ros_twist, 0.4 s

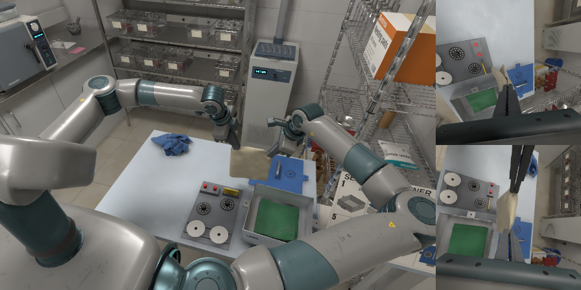R 646 -312 265, 29 28 -91, 95 -2 30, 4. L 648 -177 265, 28 -29 -91, 95 -2 30, 2. Base. Camera -52 -285 912, 71 19 -68, 27 -96 2

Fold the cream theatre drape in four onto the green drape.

right_twist: {linear: {x: 0.055, y: -0.109, z: -0.020}, angular: {x: -0.01, y: -0.20, z: 0.00}}
right_gripper: {position: 0.004}
left_twist: {linear: {x: 0.060, y: -0.107, z: -0.019}, angular: {x: -0.01, y: -0.19, z: -0.01}}
left_gripper: {position: 0.003}
cmd_vel: {linear: {x: 0.000, y: 0.000}, angular: {z: 0.000}}
